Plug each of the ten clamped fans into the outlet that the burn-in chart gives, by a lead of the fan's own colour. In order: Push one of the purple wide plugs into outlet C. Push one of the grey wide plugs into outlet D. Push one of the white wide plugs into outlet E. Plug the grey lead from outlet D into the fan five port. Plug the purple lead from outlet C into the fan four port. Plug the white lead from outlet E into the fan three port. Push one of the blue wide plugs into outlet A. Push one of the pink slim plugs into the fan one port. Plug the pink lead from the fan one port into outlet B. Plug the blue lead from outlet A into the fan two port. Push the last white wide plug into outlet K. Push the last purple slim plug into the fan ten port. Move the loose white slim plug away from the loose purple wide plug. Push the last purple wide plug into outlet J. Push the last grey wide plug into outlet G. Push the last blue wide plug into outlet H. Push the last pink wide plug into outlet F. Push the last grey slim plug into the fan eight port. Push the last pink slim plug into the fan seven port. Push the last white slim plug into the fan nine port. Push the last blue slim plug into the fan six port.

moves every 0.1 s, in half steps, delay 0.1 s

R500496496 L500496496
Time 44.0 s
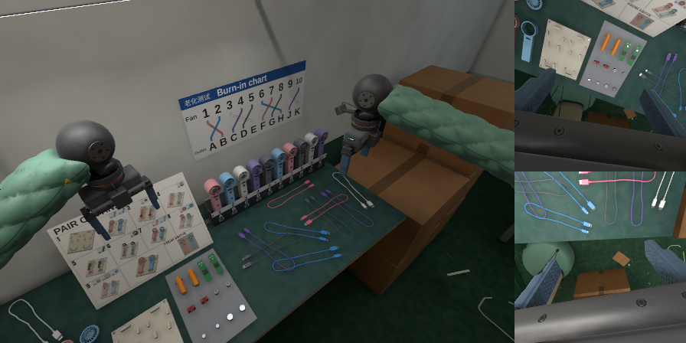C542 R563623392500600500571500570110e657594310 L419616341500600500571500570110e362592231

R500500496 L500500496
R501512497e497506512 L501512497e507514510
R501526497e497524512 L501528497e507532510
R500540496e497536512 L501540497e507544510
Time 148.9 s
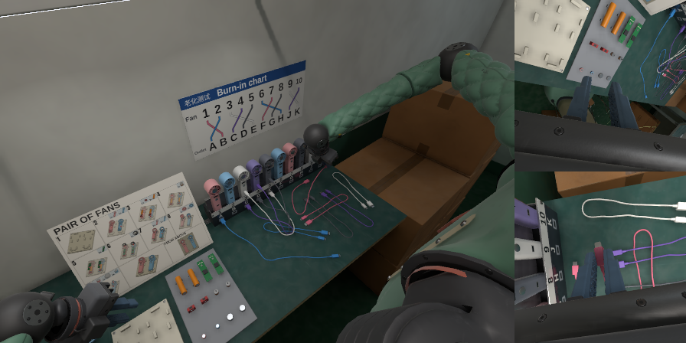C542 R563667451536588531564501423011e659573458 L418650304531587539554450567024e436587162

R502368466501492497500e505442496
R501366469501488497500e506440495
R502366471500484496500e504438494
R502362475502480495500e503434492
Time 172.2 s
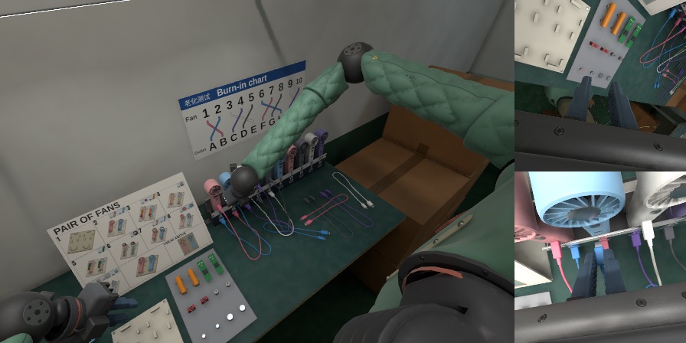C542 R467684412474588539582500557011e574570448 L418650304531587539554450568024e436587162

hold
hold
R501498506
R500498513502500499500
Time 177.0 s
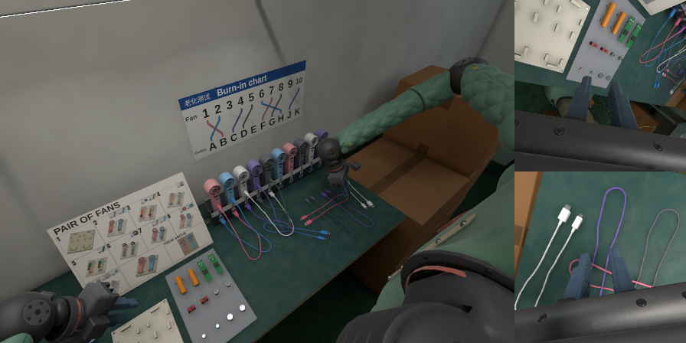C542 R585691425539588474445500417024e676588453 L418650304531587539554450567024e436587162

R586514509500562500500e608496457
R584518510500562500500
R580520512500560500500
R568526509500550500500
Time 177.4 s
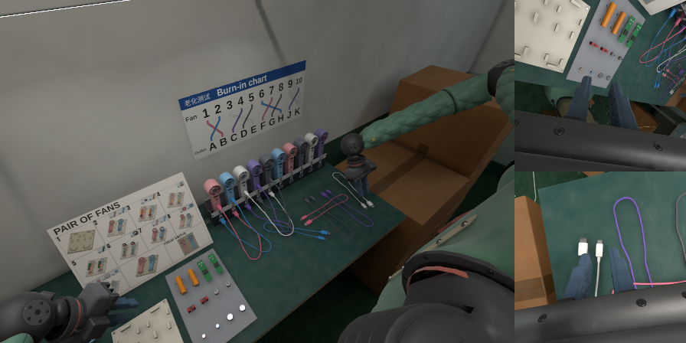C542 R602696427524588460413500450024e701587442 L418650304531587539554450567024e436587162

R540532506500530500500
R519528502500514500500
R505512502
hold
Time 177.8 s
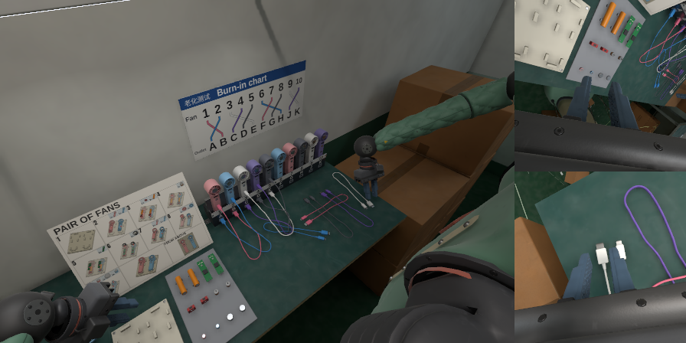C542 R608701428517588456407500464024e706588438 L418650304531587539554450567024e436587162

hold
hold
hold
R504516500
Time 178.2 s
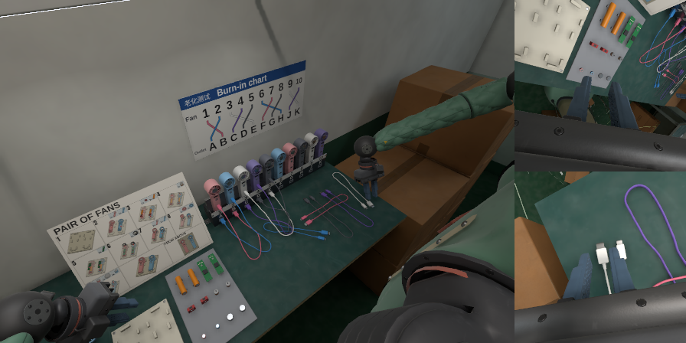C542 R608701428517588457407500463024e706588438 L418650304531587539554450567024e436587162

R505534502
R505538502
R505532502
R504520498e483502510
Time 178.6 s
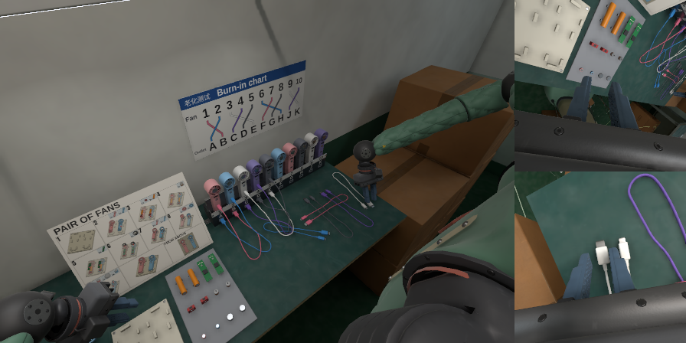C542 R608708428518588456407500463024e704591439 L418650304531587539554450568024e436587162

R501508497500500500476e486500508
hold
hold
hold
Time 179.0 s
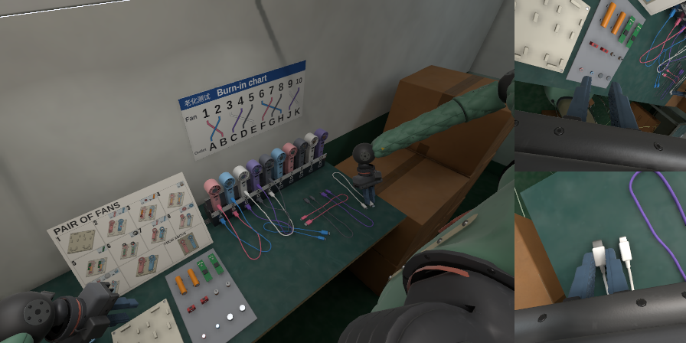C542 R608710428518588456407500463015e703591440 L418650304531587539554450567024e436587162

R503494501
R503474501
R502448499
R501422497
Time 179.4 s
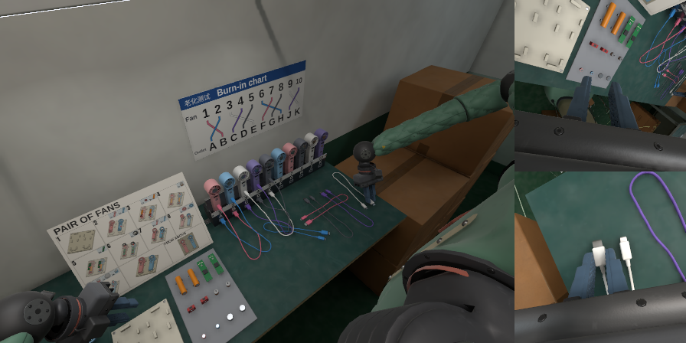C542 R608704428518588456407500463015e705589438 L418650304531587539554450567024e436587162

R504406500500494500500
R509400505498474501500e511470495
R512408508498454501500e495472504
R514430511499438498500e484478514
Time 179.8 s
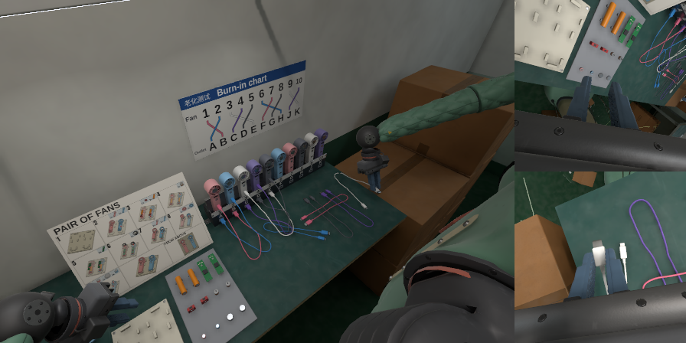C542 R610684429524589460415499447015e710583436 L418650304531587539554450567024e436586162

R516456515499430498500e475490518
R516472517499428498500e475492518
R515480518500428500500e477488517
R511488519500428500500
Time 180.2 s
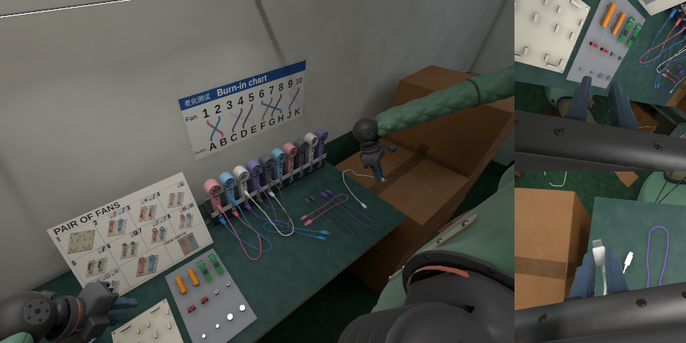C542 R613678433541588477453499412015e706580439 L418650304531587539554450567024e436587162

R504492524502426499500
R497498528502426499500
R494506529500428500500
R486512533500428500500e474494516
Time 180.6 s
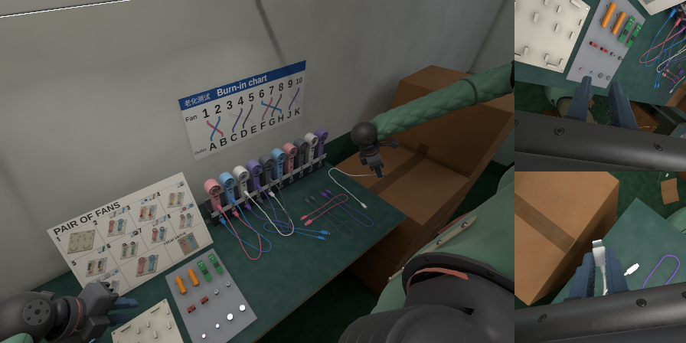C542 R612677439547588502506500400015e703580441 L418650304531587539554450567024e436587162

R483516536500430500500
R476520539501428502500
R474526540501428502500
R468526541501430502500e483500510
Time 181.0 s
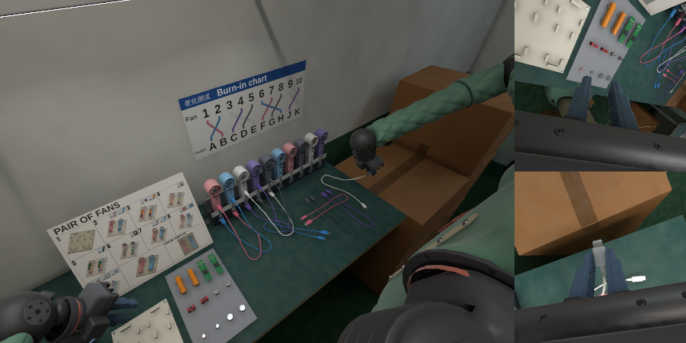C542 R607682447539588526556499417015e699580443 L418650304531587539554450567024e436586162

R464528543501428502500e483494510
R462526542501426502500
R459526541501428502500e502510499
R456526540500430500500e505520498
